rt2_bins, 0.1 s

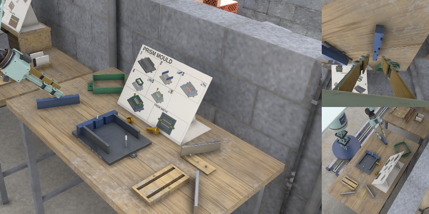R 670 44 83, 65 -33 -69, 45 89 1, 50. Base. Camera -119 -1275 912, 64 56 -52, 68 -73 5

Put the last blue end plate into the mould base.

0 128 128 128 128 128 128 183 128 128 128
